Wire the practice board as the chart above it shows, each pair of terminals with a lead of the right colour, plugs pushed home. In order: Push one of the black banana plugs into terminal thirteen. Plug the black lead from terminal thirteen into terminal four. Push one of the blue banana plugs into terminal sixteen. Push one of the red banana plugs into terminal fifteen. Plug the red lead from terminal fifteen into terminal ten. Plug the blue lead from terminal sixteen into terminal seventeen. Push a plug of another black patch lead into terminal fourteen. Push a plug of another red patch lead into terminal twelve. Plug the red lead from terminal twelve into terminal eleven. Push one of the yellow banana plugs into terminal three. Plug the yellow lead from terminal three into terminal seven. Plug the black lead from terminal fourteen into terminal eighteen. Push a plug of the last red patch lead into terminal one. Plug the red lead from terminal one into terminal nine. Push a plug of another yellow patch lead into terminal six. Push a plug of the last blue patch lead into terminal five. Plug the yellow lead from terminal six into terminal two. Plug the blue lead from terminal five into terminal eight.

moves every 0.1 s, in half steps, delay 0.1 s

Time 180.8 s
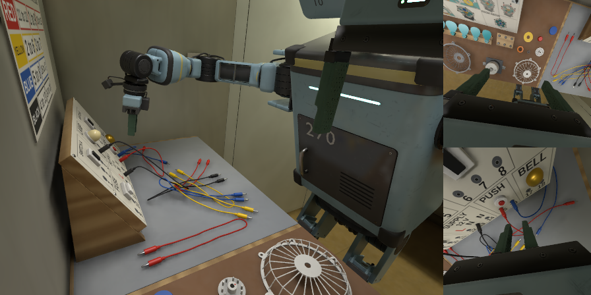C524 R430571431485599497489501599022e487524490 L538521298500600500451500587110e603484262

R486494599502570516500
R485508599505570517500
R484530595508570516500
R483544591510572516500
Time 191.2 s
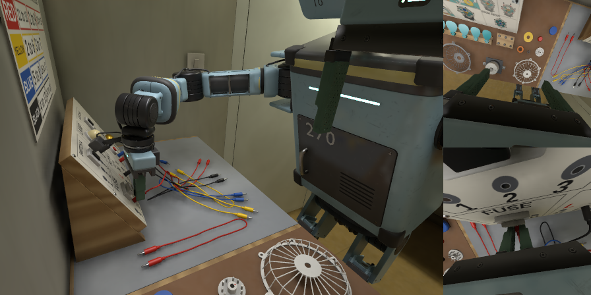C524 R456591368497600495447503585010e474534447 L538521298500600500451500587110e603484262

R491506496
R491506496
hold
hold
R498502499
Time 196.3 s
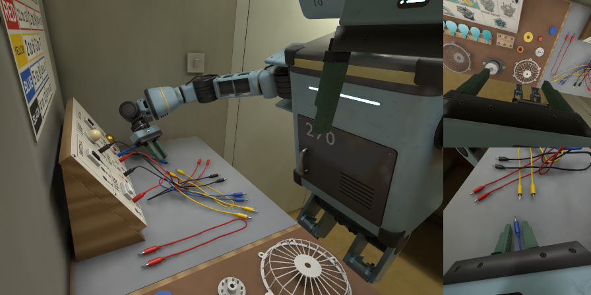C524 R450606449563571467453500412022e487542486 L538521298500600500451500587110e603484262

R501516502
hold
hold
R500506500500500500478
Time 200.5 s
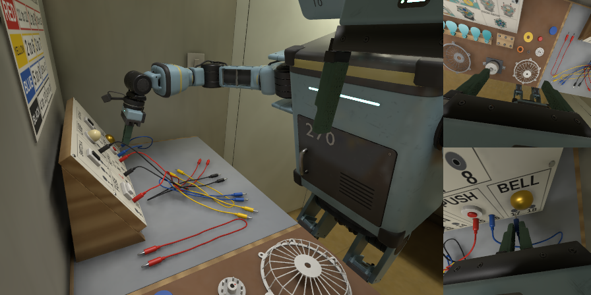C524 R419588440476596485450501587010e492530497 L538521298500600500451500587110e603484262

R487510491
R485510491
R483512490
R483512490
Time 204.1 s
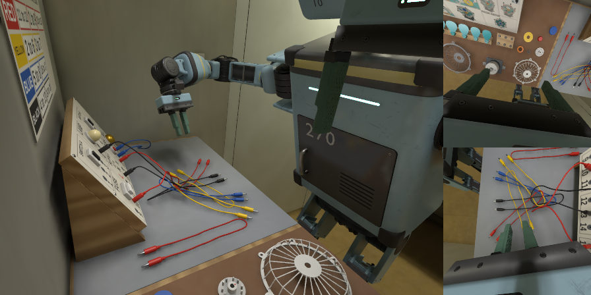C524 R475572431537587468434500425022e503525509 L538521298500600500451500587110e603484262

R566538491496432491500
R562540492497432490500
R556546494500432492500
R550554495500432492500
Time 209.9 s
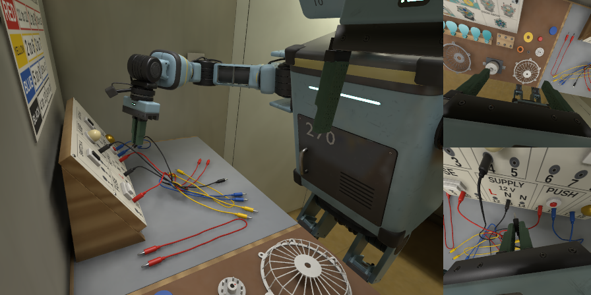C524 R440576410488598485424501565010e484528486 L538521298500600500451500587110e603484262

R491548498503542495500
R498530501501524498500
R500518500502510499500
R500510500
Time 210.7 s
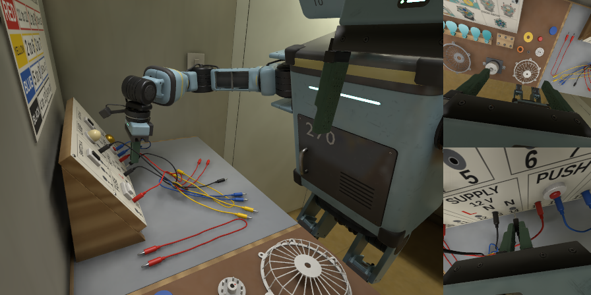C524 R438588409488599493450500587010e482533481 L538521298500600500451500587110e603484262

hold
hold
hold
R495502495497500505500
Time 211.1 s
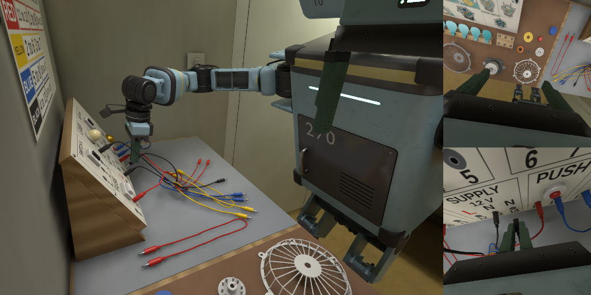C524 R438588409488599493450501587010e482533481 L538521298500600500451500587110e603484262

R491504490494500510500
R489506490494500508500
R488508493
R486510493
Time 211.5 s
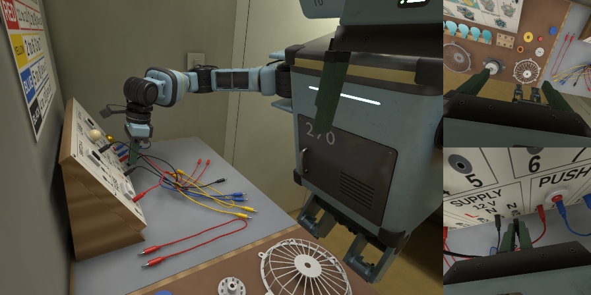C524 R437589408484598490450501587010e483533481 L538521298500600500451500587110e603484262

R485510491
R482512488
R482512488
hold
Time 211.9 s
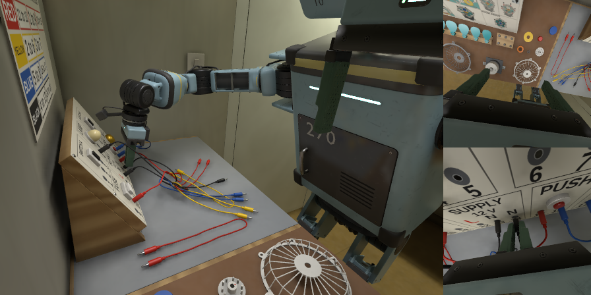C524 R434590407484598490450501587010e482534479 L538521298500600500451500587110e603484262

hold
R495502497
R500500500
R502498499
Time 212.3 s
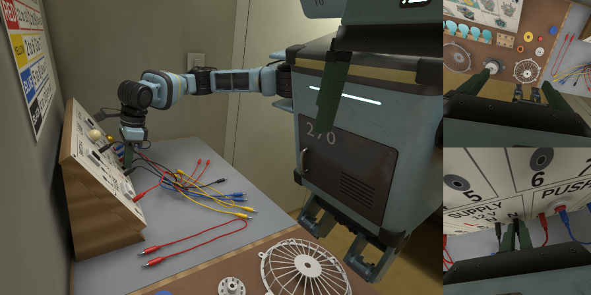C524 R434591406484598490450501587010e481534478 L538521298500600500451500587110e603484262

hold
hold
R500498500500500500510
R500498500500500500507
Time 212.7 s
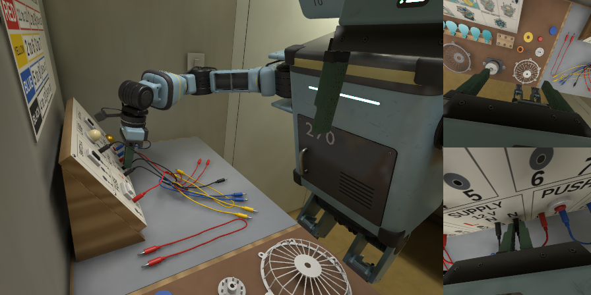C524 R434591406484598490450501587010e481534479 L538521298500600500450500587110e603484262

hold
hold
R502498499
R504488501
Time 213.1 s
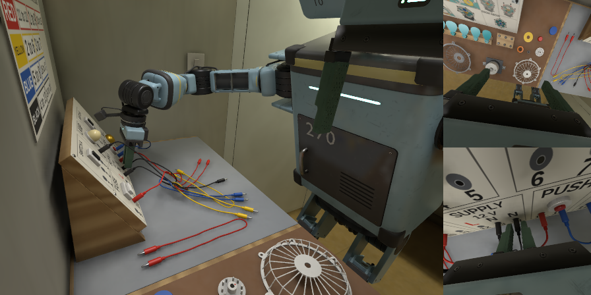C524 R434591406483598490450501587017e481534479 L538521298500600500451500587110e603484262

R507470502e500482508
R515440502499500502500e502472514
R522416498496500507505e505470517
R531402486494500510500e506470515
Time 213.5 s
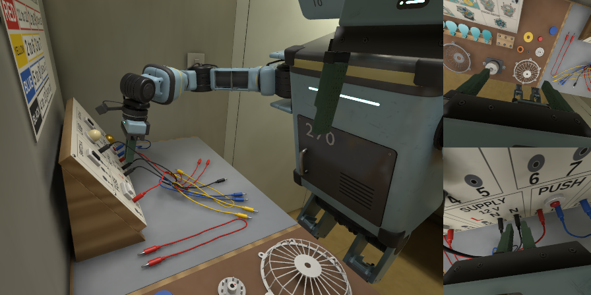C524 R435584406483598489450501587017e482531481 L538521298500600500451500587110e603484262

R538402471493500512500e501470504
R541412452491498515500
R545426435491498515500
R549446419493498514500
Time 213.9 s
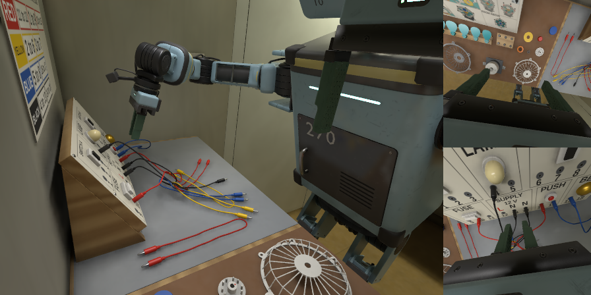C524 R443563400473595484450501586022e482525482 L538521298500600500451500587110e603484262

R550468408493500514500
R549490402491500515500e475496430
R546510401491498515500e478502425
R543530402491498515500e482514422
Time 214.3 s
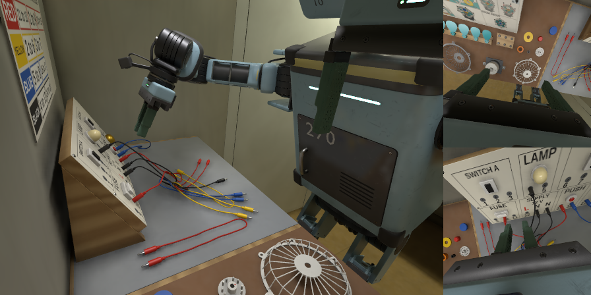C524 R454555381463590478449500586022e477523469 L538521298500600500451500587110e603484262

R537546405491498515500e486526423
R533560413489498515500e491534428
R531570420489498515500
R525580431491498515500
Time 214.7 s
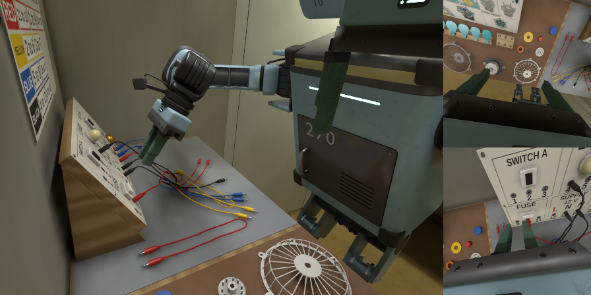C524 R463564361454584472448500586022e474528451 L538521298500600500451500587110e603484262

R520590441491498515500
R515600455491500515500e513560463
R510600466491500515500e516558473
R505584478491498513500e513550486
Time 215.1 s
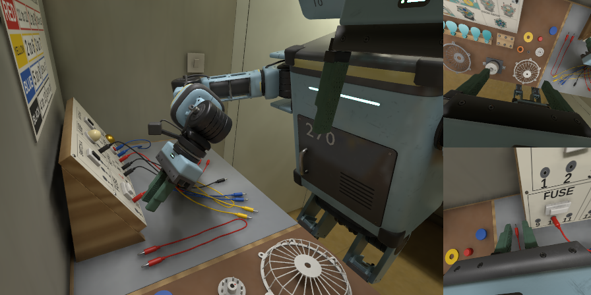C524 R468583347445577467448500585022e475540440 L538521298500600500450500587110e603484262

R500564492494498510500e510540497
R499540498e506524500
R500524500499500502500e504512501
R498514501
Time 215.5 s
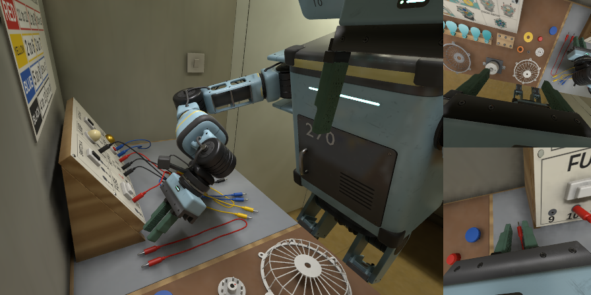C524 R468598344440571463447500585022e477548438 L538521298500600500451500587110e603484262

R498506501
hold
hold
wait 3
R503518503
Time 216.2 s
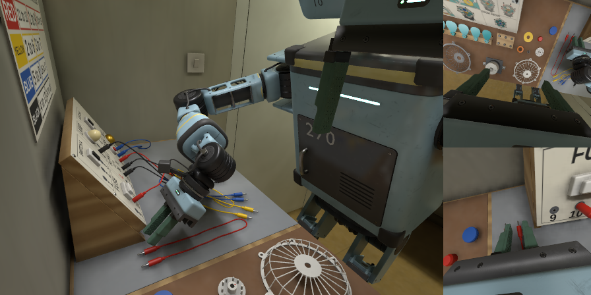C524 R468599344440571463447500585022e478549438 L538521298500600500451500587110e603484262

R504536507
R503540505
R501534502
R500524500
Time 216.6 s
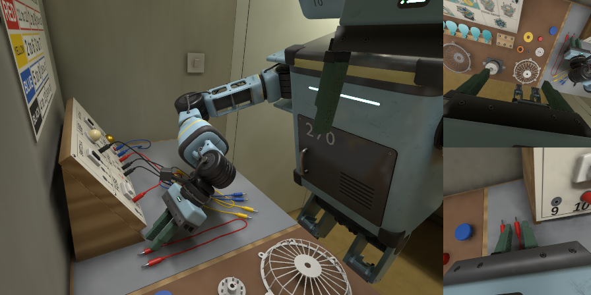C524 R469605345440571463448500585022e479552438 L538521298500600500451500587110e603484262

R500516500
hold
R500506500
hold
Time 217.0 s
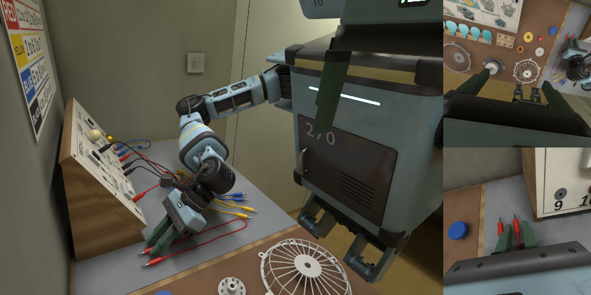C524 R469608345440570463447500585022e480554438 L538521298500600500451500587110e603484262

R500506500499500498478
hold
hold
hold
hold
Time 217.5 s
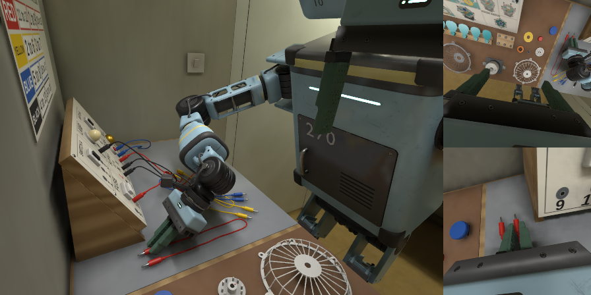C524 R469608345440570462447501585010e480554438 L538521298500600500451500587110e603484262

hold
R497492505
R498472509e492478502
R505440517503500497500e484460510
R511418532509500494500e482450519
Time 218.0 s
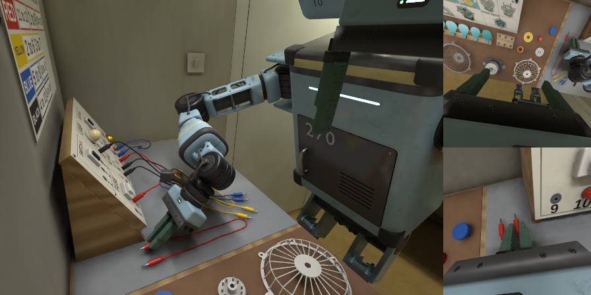C524 R469604346440571463447500585010e479552439 L538521298500600500451500587110e603484262

R513408550513502488500e481444532
R512408563516502483500e484438541
R508416577518500483500e488438551
R499422585521500484500
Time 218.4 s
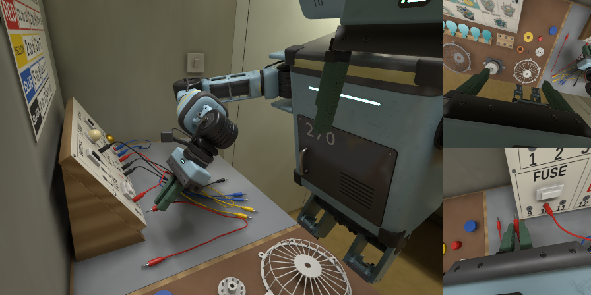C524 R472585358447579470448497585010e475541446 L538521298500600500451500587110e603484262

R487432594521500484500
R471446596520500482500
R451474596520498482500
R432500588521498484500e517480572
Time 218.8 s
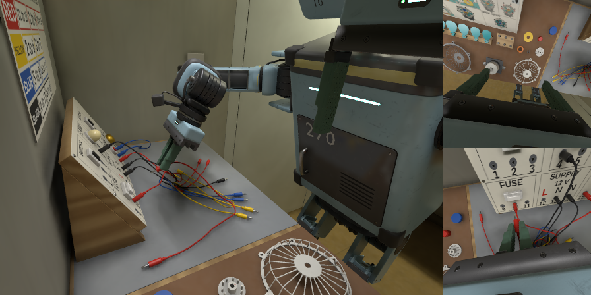C524 R467571378457589482446491584010e475530461 L538521298500600500451500587110e603484262

R425534567519498487500e514494544
R426558548519498487500
R445564527517498487500
R466554511513500493500
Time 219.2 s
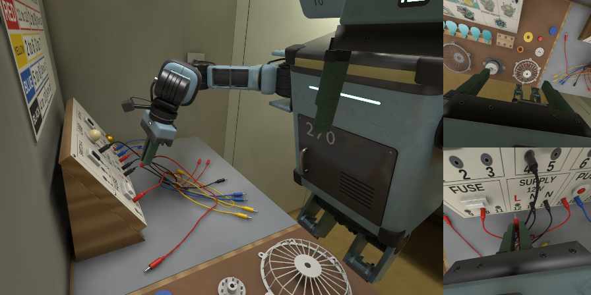C524 R451580391468594495443485581010e478528471 L538521298500600500451500587110e603484262

R484538502
R494524500502498499500
R498512501
hold
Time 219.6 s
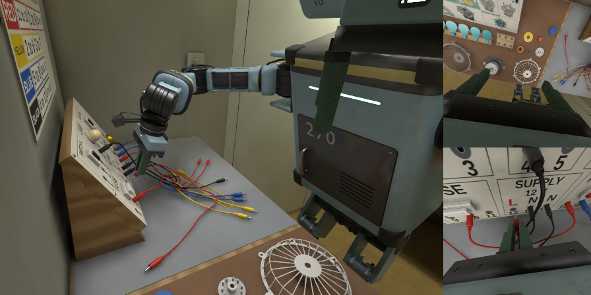C524 R448588392470595499442483580010e477532469 L538521298500600500451500587110e603484262

hold
hold
hold
hold
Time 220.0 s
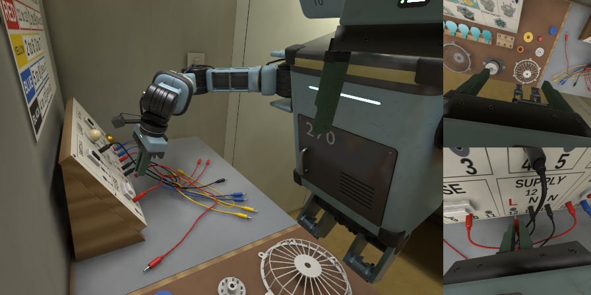C524 R448588392470595499442483580010e477532469 L538521298500600500451500587110e603484262

hold
hold
hold
R495502495500502500500
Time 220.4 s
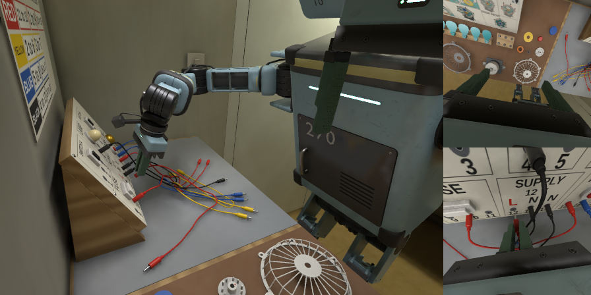C524 R448588392470595499442483580010e477532469 L538521298500600500451500587110e603484262

R489504490501502502500
R489508490501502502500
R489508490
R485508491
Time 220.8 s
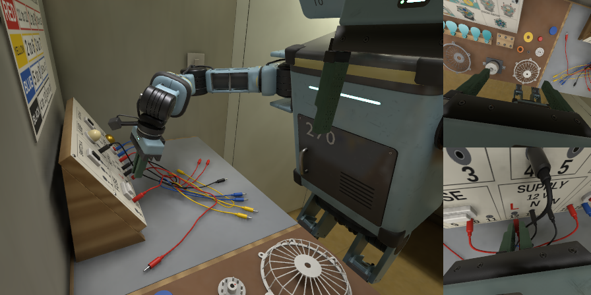C524 R446589390469595499443482581010e477532467 L538521298500600500451500587110e603484262

R483510492
R481512490
R481512492
R483512492
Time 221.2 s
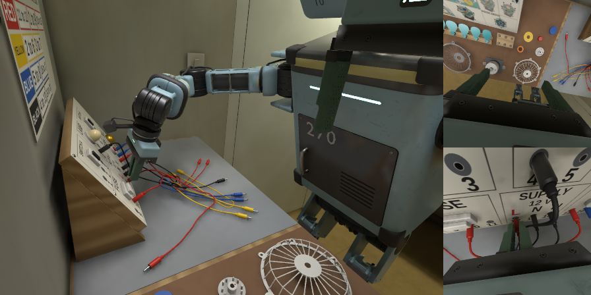C524 R444590389470595500443482581010e476533465 L538521298500600500451500587110e603484262

R488510495
R496504499
R501500502
R501498502
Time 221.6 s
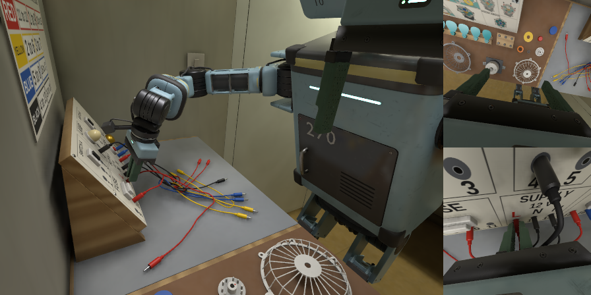C524 R443591388470595500443482581010e476534464 L538521298500600500451500587110e603484262

hold
hold
hold
hold
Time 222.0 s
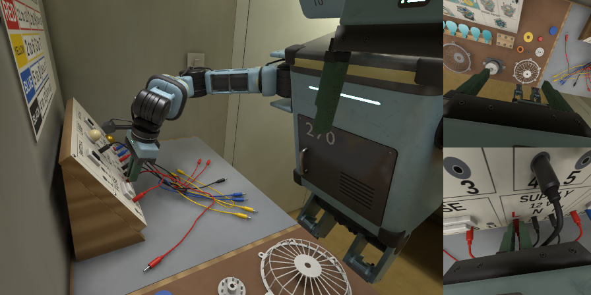C524 R443591388469595499443483580010e476534465 L538521298500600500450500587110e603484262

hold
hold
hold
R501498502500500500510
